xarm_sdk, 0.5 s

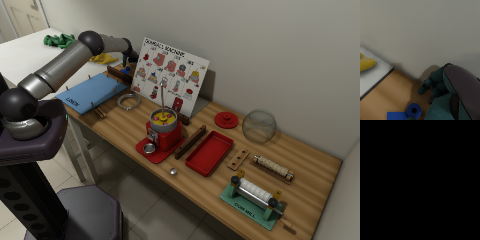R 397 690 50, -30 22 -93, 58 81 0, 26, tips 15 19 124, 15 76 125, 6 44 74, -10 41 66, -21 39 59. Base. Camera 485 -736 823, 13 73 -67, 99 -17 0
arm.set_servo_cartesian([396.6, 689.8, 49.6, 179.9, -22.1, 144.3])
arm.set_gripper_position(229)
arm.move_thumb(14.6, 18.8, 124.0)
arm.move_index(15.0, 75.5, 125.1)
arm.move_middle(6.4, 43.8, 73.8)
arm.move_ring(-9.8, 40.7, 65.8)
arm.move_little(-21.1, 38.9, 59.2)
base.move(0.0, 0.0, 0.0)

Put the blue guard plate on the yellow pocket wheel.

arm.set_servo_cartesian([396.8, 689.4, 19.9, 179.8, -22.1, 144.3])
arm.set_gripper_position(230)
arm.move_thumb(14.7, 18.6, 124.0)
arm.move_middle(6.3, 43.7, 73.8)
arm.move_ring(-9.8, 40.8, 65.0)
arm.move_little(-21.7, 38.9, 59.3)
base.move(0.0, -0.2, 0.0)
